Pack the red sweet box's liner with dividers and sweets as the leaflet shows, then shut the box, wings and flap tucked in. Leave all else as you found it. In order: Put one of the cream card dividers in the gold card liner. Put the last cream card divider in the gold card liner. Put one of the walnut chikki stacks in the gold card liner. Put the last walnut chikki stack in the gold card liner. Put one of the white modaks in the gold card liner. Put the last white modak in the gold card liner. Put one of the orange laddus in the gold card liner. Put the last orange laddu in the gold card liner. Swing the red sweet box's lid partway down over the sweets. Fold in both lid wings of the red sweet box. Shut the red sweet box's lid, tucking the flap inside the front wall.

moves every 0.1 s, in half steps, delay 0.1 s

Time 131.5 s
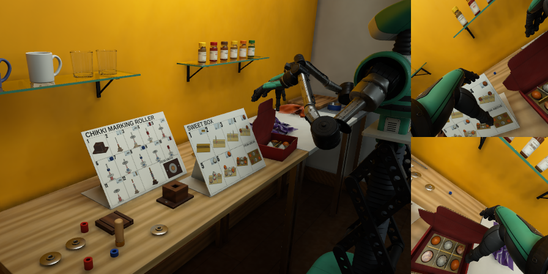C518 R592590693494600497419497559096t515488623i521606624m504606625r487607622l472604603e688585694 L572588633483597518578525443096t515512623i521395624m504394625r488394622l473399604e608590537

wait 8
R497532493500490500500t500507501i500493501m500496500r500496500l500497502
R496564487502480500500m500495500r500495500l500496502
R505582487t500506501m500495500l500496502
R516574489t500503501m500499500r500495499 L500500500
R530556483500500502500t500501500m500497500
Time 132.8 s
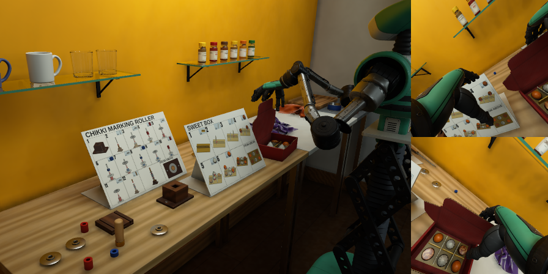C518 R592600691494600498414496551091t515495624i521599625m504602625r487602622l473598606e692589693 L572588633483597518578525443096t515512623i521395624m504394625r488394622l473399604e608590537

R542538476r500498500
R553526468502500502500l499503499e552526506
R562524463502500502500t500499500
R567530460502500502500l499503499
R567538462502500502500
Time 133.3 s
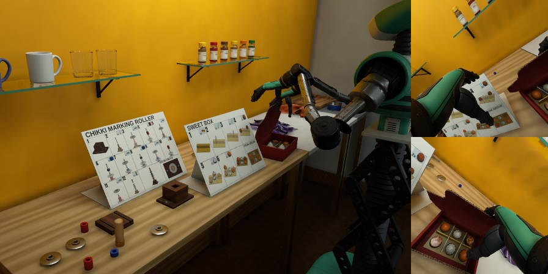C518 R602611685492600499414494551089t515495624i521599625m504599625r488599622l472599605e704597693 L572588633483597518578525443096t515512623i521395624m504394625r488394622l473399604e608590536

R564548464504500503500
R560558465504500503500m500498500l500499500
R553568470502500502500i500499500
R546574474502500502500i500498501
R536576481502500502500m500498501e553512490
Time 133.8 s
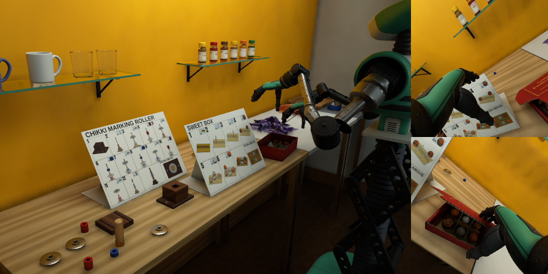C518 R618623675488599501414489551090t515495624i521599625m504599625r488599622l473596606e722604691 L572588633483597519578525443096t515512623i521395624m504394625r488394622l473399604e608590536

R527574485502500502500e542508492
R516568491e530506492
R509556496502502500500
R504540499i500501499
R502528500500500500500
